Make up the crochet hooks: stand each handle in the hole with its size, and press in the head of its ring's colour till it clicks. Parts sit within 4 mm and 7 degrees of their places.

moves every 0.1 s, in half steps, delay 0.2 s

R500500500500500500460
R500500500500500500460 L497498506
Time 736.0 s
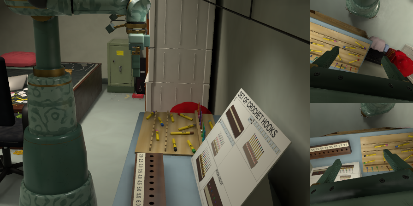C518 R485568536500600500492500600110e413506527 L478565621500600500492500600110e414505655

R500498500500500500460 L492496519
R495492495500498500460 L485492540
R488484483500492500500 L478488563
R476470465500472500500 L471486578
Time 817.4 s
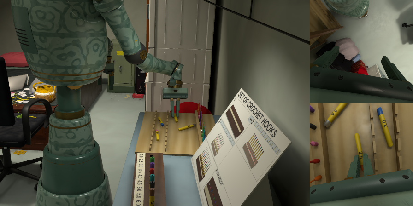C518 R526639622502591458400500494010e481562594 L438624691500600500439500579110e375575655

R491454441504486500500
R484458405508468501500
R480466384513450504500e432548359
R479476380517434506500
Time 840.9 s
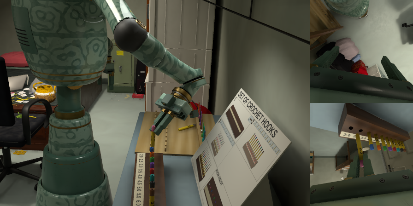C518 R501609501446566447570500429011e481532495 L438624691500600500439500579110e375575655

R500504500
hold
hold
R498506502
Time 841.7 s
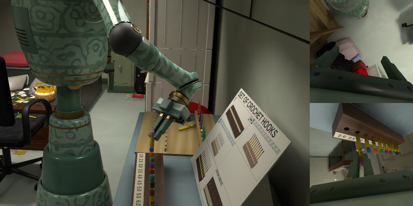C518 R501613500447565446572500430011e480536497 L438624691500600500439500579110e375575655

R500540502
R500534500500500498500
R500522500
R500512500
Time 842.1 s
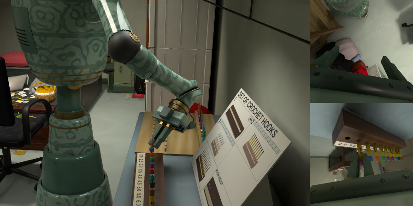C518 R501620500447565446572500430011e478542501 L438624691500600500439500579110e375575655

hold
hold
hold
R500502500502500500513
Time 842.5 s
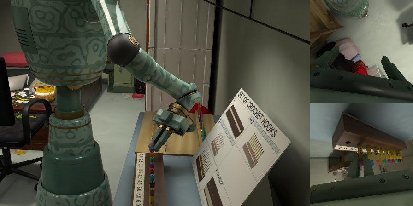C518 R501621500447565446572500430011e478543502 L438624691500600500439500579110e375575655

R500500500
hold
hold
R503496506
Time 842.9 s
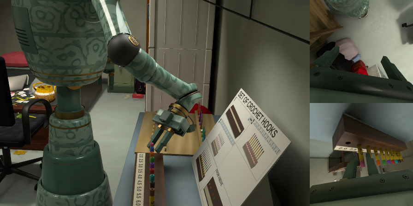C518 R501621500447566446572500430024e478543501 L438624691500600500439500579110e375575655

R510494515e507506507
R523492540500500498500e518512518
R537496574503502496500
R549502603511502489500
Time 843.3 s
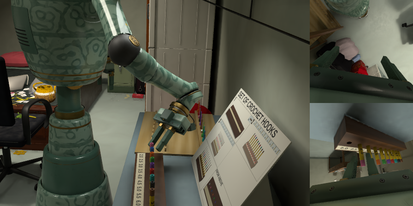C518 R503620503448566446572500430024e479544503 L438624691500600500439500579110e375575655

R553510622520504481500
R552516631527506475506e507538543
R550518631530508468500e493544545
R551518633534508466500e487544546
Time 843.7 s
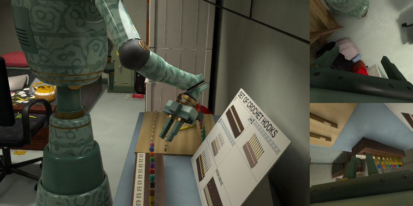C518 R514622527455578456570500428030e485550512 L438624691500600500439500579110e375575655

R551518635534508464500e486544550
R553520635532508464500e486542554
R553520635532508464500e487540556
R551518633530508464500e491534558
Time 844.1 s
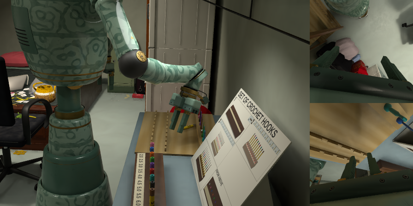C518 R524626555475594478566500425030e483559522 L438624691500600500439500579110e375575655

R550518631528506466500e495530561
R544516615523504473500e502524562
R535514592514504482500
R526508561507502491500
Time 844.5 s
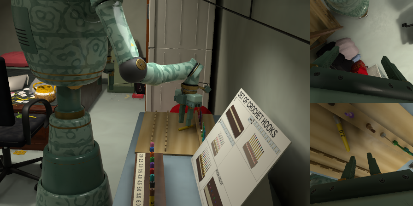C518 R535630581495600497562500422030e483565535 L438624691500600500439500579110e375575655

R514504535
R506502515502500498500
hold
hold
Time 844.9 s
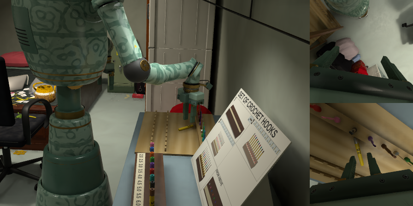C518 R538631590499600500562500421030e486566542 L438624691500600500439500579110e375575655

R500500500
hold
hold
hold
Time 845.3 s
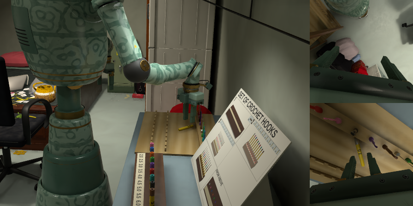C518 R538631590500600500562500421030e485566542 L438624691500600500439500579110e375575655

hold
hold
hold
hold
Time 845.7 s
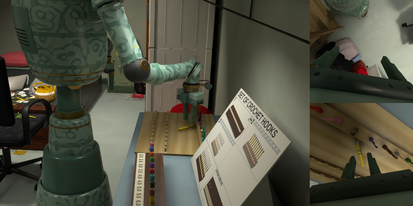C518 R538631590500600500562500421030e485566542 L438624691500600500439500579110e375575655

hold
R498484498
R498470498500506500500
R496464497500530500500
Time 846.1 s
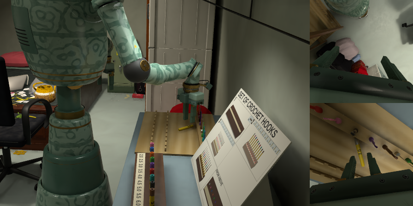C518 R538630590500600500562500421030e485566542 L438624691500600500439500579110e375575655

R491468495500558500500e479512509
R490476497500576500500e470518518
R492482497500582500500e471518524
R492486497498584502500e471516526
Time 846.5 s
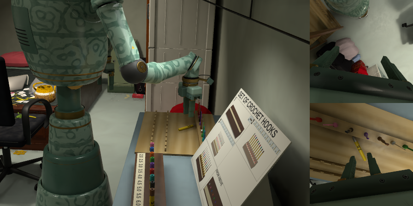C518 R537624590500600501531500405030e482568542 L438624691500600500439500579110e375575655

R491488495498584502500e469514530
R489490495500584500500e466514532
R487490496500584500500e464514535
R487492494498584500500e464514539
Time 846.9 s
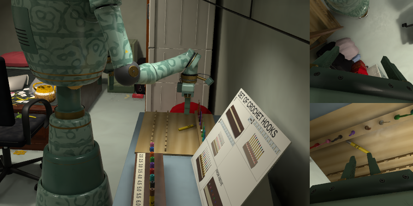C518 R535621589500600501471501404030e475571548 L438624691500600500439500579110e375575655

R487494494498584500500e465512543
R487494496500582500500e463510545
R487496494500582500500
R485498494498584500500
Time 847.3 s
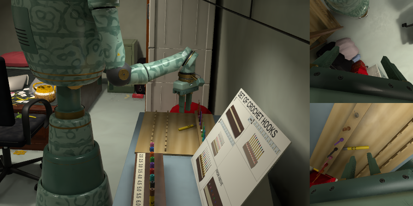C518 R532620588500600501422501438030e467574557 L438624691500600500439500579110e375575655

R485502494498582500500
R485514494500574500500
R485524494500560500500
R489526495500536500500
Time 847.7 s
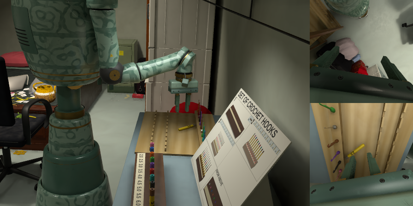C518 R529621586501600500400501490030e460575565 L438624691500600500439500579110e375575655

R496520497
hold
R500504500
hold
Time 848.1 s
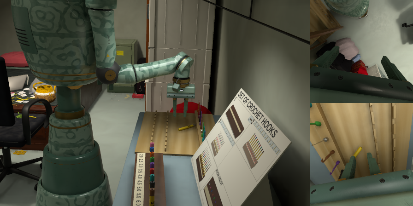C518 R528625586501600500400501507030e458575565 L438624691500600500439500579110e375575655

hold
R504502503500484500500
R511504505500466500500
R515506506500446500500
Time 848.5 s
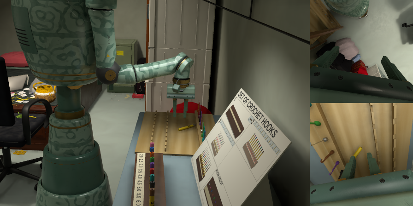C518 R528625586501600500400501503030e459575564 L438624691500600500439500579110e375575655

R513506506500430500500
R511506505500420500500
R508506503500418500500
R509506505500418500500
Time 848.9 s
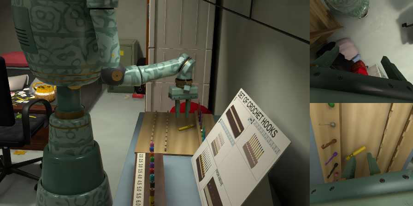C518 R531627587500600500410500457030e465574556 L438624691500600500439500579110e375575655

R509506505500418500500e534490464
R511504505502418500500e532488468
R509504505502418500500
R509506505500418500500
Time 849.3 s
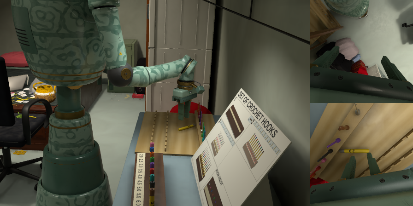C518 R533628588500600500449500414030e472572548 L438624691500600500439500579110e375575655

R511506505500418500500
R510506503502418500500e534486478
R508504503502418500500e530486482
R509506505500420500500e531486486
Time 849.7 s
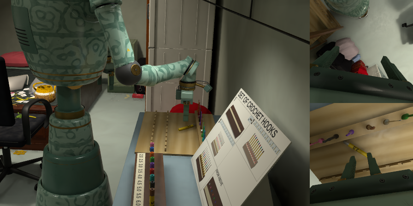C518 R535629589500600500506500400030e480569543 L438624691500600500439500579110e375575655

R511506507500424500500e531484490
R513506504500442500500e524488495
R513504504502462500500
R504504503502482500500
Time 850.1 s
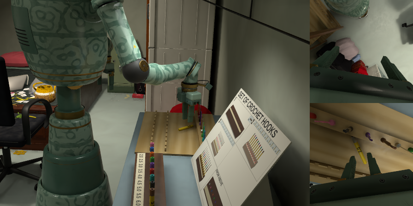C518 R538631590500600499555499416030e486566541 L438624691500600500439500579110e375575655

hold
R500498500500500500500
hold
hold
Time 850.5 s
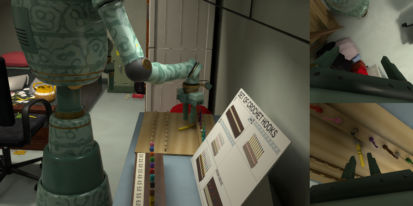C518 R538631590500600500562500421030e487565541 L438624691500600500439500579110e375575655

R500486498
R497472494500506500500
R492458485500528500500
R487454477500552500500e478504483
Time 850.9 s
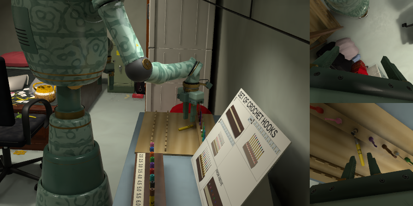C518 R538629590500600500560500420030e487565539 L438624691500600500439500579110e375575655

R487460473500570500500e472508489
R487470477500578502500e471512497
R487478479498580502500e472512503
R489480479498582502500e471514508
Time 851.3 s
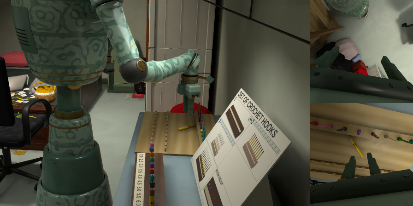C518 R536620585500600501520501402030e482566537 L438624691500600500439500579110e375575655

R489480477498582500500e469514510
R489482479500582500500e467514512
R489482479500580500500e467512514
R487484477498580500500e468512518
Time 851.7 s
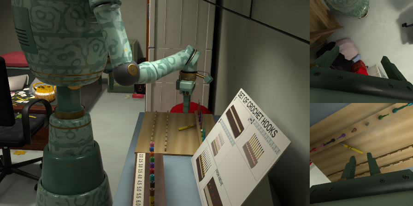C518 R534616581500600501462501408030e475569538 L438624691500600500439500579110e375575655

R487484477498582500500e466514522
R487484475500582500500e467514526
R489484475500580502500e467512530
R489484475500580502500e470512536
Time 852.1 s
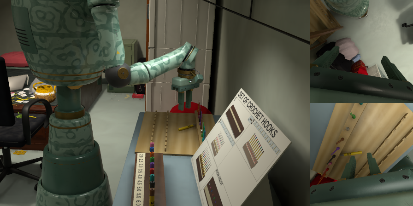C518 R531613576500600501417501444030e468572542 L438624691500600500439500579110e375575655

R487482473498578500500e469512540
R484480470498570500500
R487482475498546500500
R492488483500522500500
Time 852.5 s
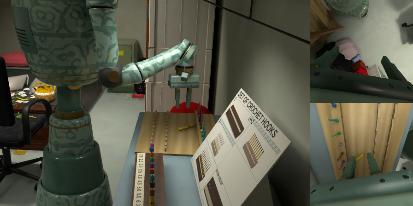C518 R528609570500600500400500496030e461574550 L438624691500600500439500579110e375575655

R497494492500508500500
hold
hold
R500502500
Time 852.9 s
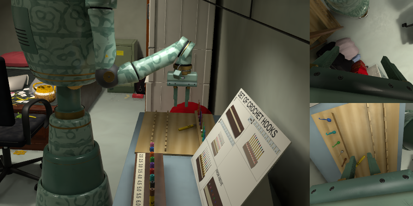C518 R527608568500600501400500506030e460574552 L438624691500600500439500579110e375575655

R500510500e503508488 L500510500e500510500
R498526500e507522471 L500526500e500526500
R498542500e512532450 L500542500e500540500
R500552500e520528429 L500552500e498544502
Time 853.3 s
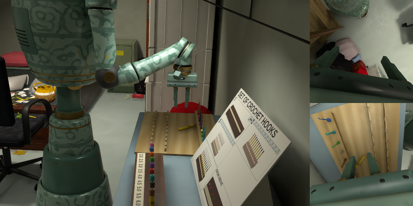C518 R527610568500600500400500506030e460576549 L438627691500600500439500579110e375577655

R500554500e530516412 L500554498e496544502
R500548500e540504402 L498546498e498542502
R500536498e557486392 L500534500e502542498
R498518500e573460390 L500520500e503536496
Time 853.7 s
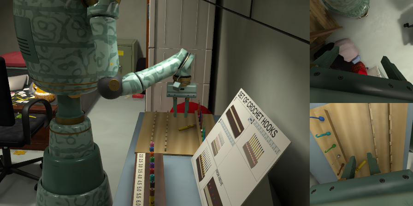C518 R527621568500600500400500506030e466580532 L438637691500600500439500579110e374586656

R498506500e561452420 L500506500
hold
hold
hold
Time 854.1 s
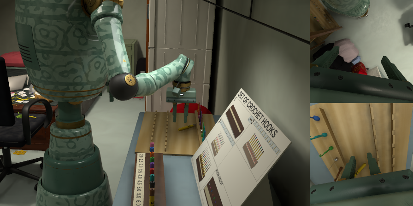C518 R527624568501600500400501506030e477573516 L438640691500600500439500579110e375591655

R500500502
R505504511500504502500
R511510525500514502500
R521518544500538500500
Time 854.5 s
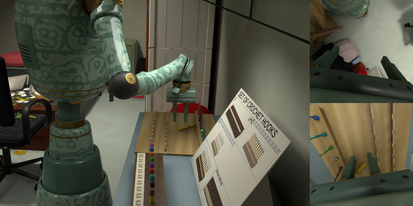C518 R527624569500600500400500507030e477574517 L438640691500600500439500579110e374591655

R529522557500564500500e518534566
R532524565500578500500e514538581
R532526565500580500500e512534583
R530524563500572500500e512526579 L500500500
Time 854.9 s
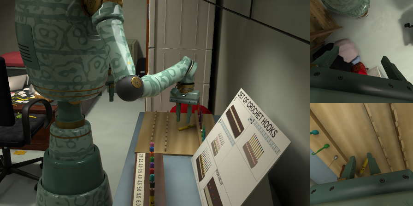C518 R533628580499600500411499545030e481580530 L438640691500600500439500579110e374591655

R527522557500560500500
R519516542500538498500
R509508523502516498500
R503502508
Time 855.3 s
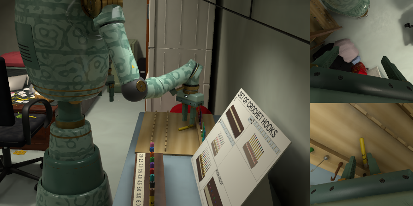C518 R538633591499600500437500578030e484584544 L438640691500600500439500579110e374590655

hold
R500500500500500500500
hold
hold
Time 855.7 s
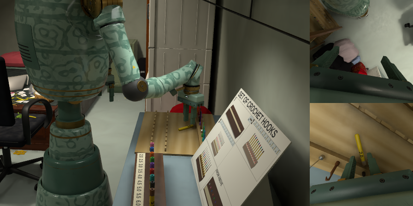C518 R539634592500600501439499579030e484584545 L438640691500600500439500579110e374590655

R500514500500500500493
R498528500
R498532502
R498526500
